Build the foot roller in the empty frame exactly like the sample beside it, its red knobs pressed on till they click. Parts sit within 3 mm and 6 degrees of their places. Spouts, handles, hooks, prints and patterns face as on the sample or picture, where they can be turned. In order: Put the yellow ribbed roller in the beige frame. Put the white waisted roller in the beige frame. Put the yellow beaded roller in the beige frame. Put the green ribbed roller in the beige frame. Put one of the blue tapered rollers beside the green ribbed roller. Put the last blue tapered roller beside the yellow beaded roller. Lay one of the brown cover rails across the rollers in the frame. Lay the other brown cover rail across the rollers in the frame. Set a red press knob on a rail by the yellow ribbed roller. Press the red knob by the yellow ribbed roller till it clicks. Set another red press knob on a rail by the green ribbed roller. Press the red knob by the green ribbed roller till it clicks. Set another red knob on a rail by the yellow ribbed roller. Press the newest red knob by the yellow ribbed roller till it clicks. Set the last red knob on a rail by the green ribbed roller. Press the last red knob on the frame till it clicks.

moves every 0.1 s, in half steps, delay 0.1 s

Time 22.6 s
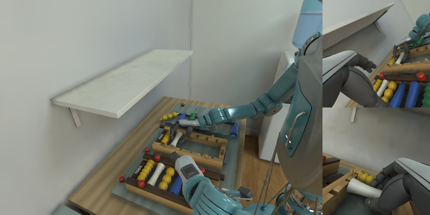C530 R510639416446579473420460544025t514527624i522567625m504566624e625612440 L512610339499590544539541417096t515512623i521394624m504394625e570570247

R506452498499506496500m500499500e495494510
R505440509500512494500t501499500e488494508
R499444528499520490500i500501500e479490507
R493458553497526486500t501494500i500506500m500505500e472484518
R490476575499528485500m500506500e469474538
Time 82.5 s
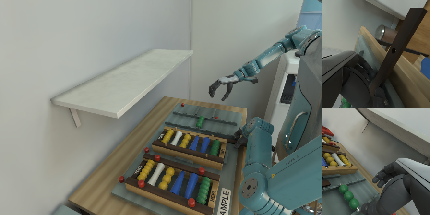C530 R570610464460590483409459500051t515514625i521580626m504580626e674546492 L580648414460590518459500409014t517474606i517432608m506457574e558607319

Li501505500
Lt500498500i500505500
Lt500500499i500502499
Lt501493497i501507496m500500497
Lt501488494i502512493
Lt501490496i502509495m500500497
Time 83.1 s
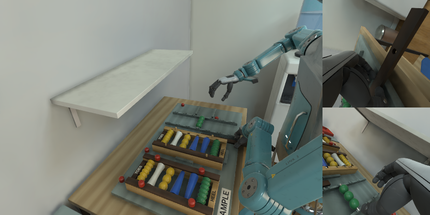C530 R570610464460590483409459500051t515514625i521580626m504580626e674546492 L580649414460590518459500409010t517472606i518437607m506457574e558607319

Lt500495498i501506497m500500497
L500496500m500500497
L500490500t500496498m500500497
L498474501m500500497
L498456501
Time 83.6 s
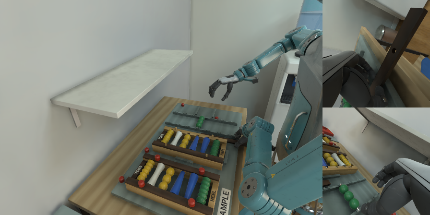C530 R570610464460590483409459500051t515514625i521580626m504580626e674546492 L580648414460590518459500409010t517471607i518436608m506457568e558607319

L498436501m500500497
L494426502
L474434505
L450452509m500499498e459468510
L422472512t500494497i501507497
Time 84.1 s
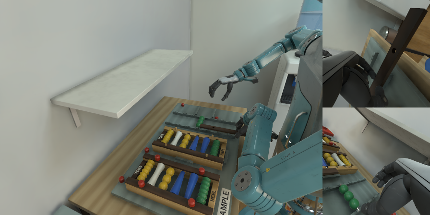C530 R570610464460590483409459500051t515514625i521580626m504580626e674546492 L578632415460590518459500409010t517471607i518436607m506457565e554604322

L402488517t500493496i502509496
L392498518t500494497i501507497m500499499
L390500519t500495497
L392500518
L398500518t500494496i502508496
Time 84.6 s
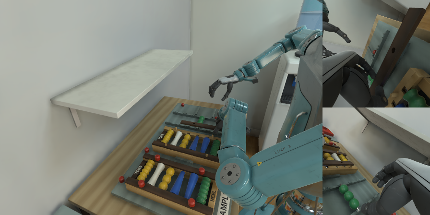C530 R570610464460590483409459500051t515514625i521580626m504580626e674546492 L553628419460590518459500409010t518471606i518436608m506455563e542594321

L416506514t500492496i502510495
L442514509t500491495i502511494
L470516504t500489494i502513493
L488512502t500493496i502509495
L498508501t499496497i501506497
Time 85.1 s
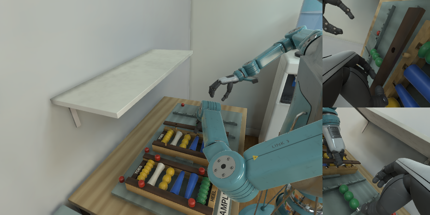C530 R570610464460590483409459500051t515514625i521580626m504580626e674546492 L534631422460590518459500409010t518471606i518436608m506455562e538589321

hold
hold
hold
hold
hold
L502502499
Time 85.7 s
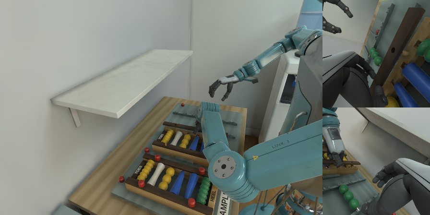C530 R570610464460590483409459500051t515514625i521580626m504580626e674546492 L533632422460590518459500409010t517471606i518436608m506455562e538589321

hold
L502500499
hold
hold
L500504500498502501500
L498506501
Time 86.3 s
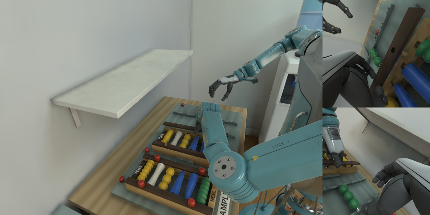C530 R570610464460590483409459500051t515514625i521580626m504580626e674546492 L534632422460590518459500409010t517471606i518436608m506455562e538589321

L498506501498504501500
L500506500
L500504500499502503500
hold
L500500500
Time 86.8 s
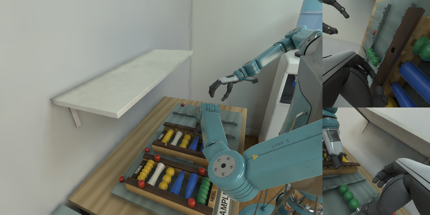C530 R570610464460590483409459500051t515514625i521580626m504580626e674546492 L534633422459590518457498410010t517471606i518436608m506455562e538589322

hold
hold
L500502500
L500504500
L500508500
L500510500
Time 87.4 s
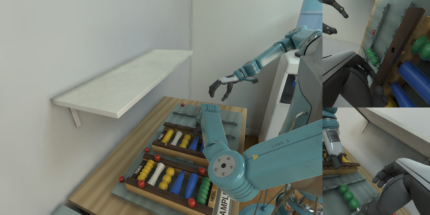C530 R570610464460590483409459500051t515514625i521580626m504580626e674546492 L534634422459590518456498410010t517471606i518436608m506455562e538589322

L500514500
L500518500
L500516500
L500510500
L500506500
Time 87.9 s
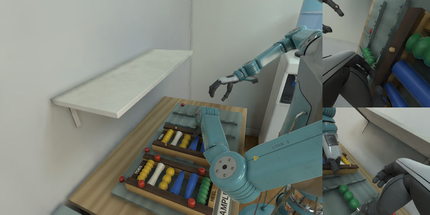C530 R570610464460590483409459500051t515514625i521580626m504580626e674546492 L534638422459590518456498410010t517471606i518436608m506455562e539590322

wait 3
Lt500498499i501504498
Lt499500500i500501500
Lt500501500i500499500
Lt500502500i500498500
Lt500503500i500497500
Lt500503500i500497500
Lt499503500i499496500m500501502
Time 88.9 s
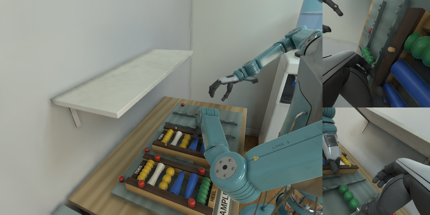C530 R570610464460590483409459500051t515514625i521580626m504580626e674546492 L534638422459590518456498410014t517473606i518434608m506455562e539591322

Lm500501507
Lm500502507
Lt500501500m500501507
L500494500m500500505
L500486500
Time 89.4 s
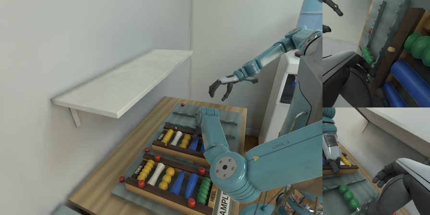C530 R570610464460590483409459500051t515514625i521580626m504580626e674546492 L534638422459590518456498410018t516476606i517430608m506457570e539591322

L500470500m500500502
L500450500
L500444500m500500501
L500454500
L500472500
